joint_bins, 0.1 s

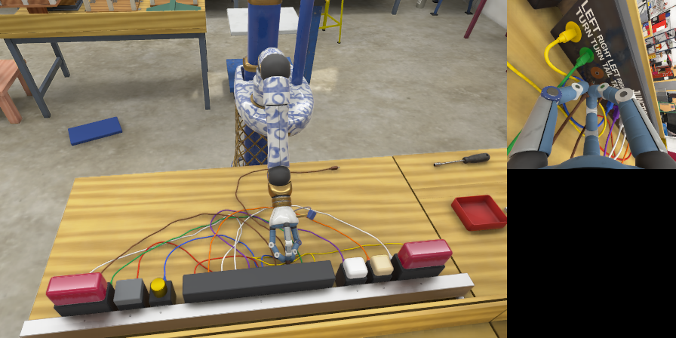R joints 9 59 5 88 -7 -28 59, 792 -59 59, 88 -2 -48, 23 -87 45, 3, tips 0 -13 146, 2 1 141, -11 7 146. Torso joints 526. Base. Camera 1290 -248 962, -69 11 -72, 13 99 2

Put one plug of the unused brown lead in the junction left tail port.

128 128 128 128 128 128 128 0 128 128 128 128 128 128 128 128 128 128 128 128 128
